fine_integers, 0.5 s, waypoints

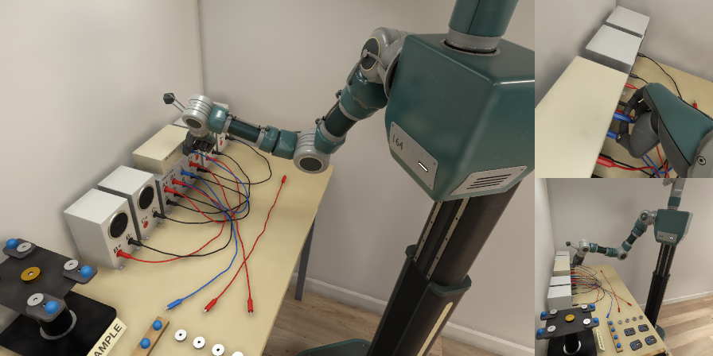R 451 -532 147, 41 -7 -91, -58 -79 -21, 1, tips 16 35 105, 18 58 108, 7 44 63, -10 43 56, -21 42 51. Base. Camera 476 440 776, -22 -77 -60, -97 25 4
45107,-53154,14653,-28269,9932,-6443,120,1590,3523,10549,1835,5838,10790,663,4449,6303,-976,4288,5618,-2143,4199,5094,0,0,0

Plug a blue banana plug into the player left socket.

42646,-50354,15907,-28274,9915,-6373,1033,1684,2942,10564,1748,6478,10690,663,4449,6903,-976,4088,6218,-2143,4099,5394,0,0,0
